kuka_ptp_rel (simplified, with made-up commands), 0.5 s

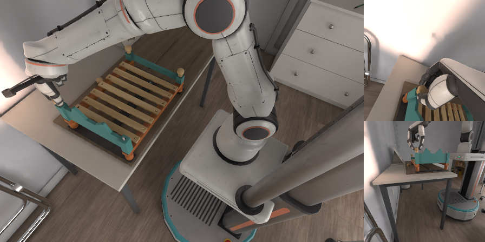R joints -27 24 99 -51 40 59, 681 247 989, 0 1 -100, 98 -20 0, 24, tips 21 43 176, 34 88 178, 9 89 178, -14 57 91, -30 56 82. Torso joints 541. Base. Camera 82 421 1617, 24 -48 -84, -83 -55 8

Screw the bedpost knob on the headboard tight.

PTP_REL {A1 -5.33, A2 14.52, A3 -23.01, A4 -11.18, A5 46.06, A6 22.18}
GRIP(8.9)
SET_thumb({thumb_x -0.6, thumb_y -0.3, thumb_z 0.7})
SET_index({index_x -0.1, index_y -1.7, index_z 0.9})
SET_ring({ring_x 0.2, ring_y 0.8, ring_z -6.2})
SET_little({little_x -0.2, little_y 2.1, little_z -5.9})
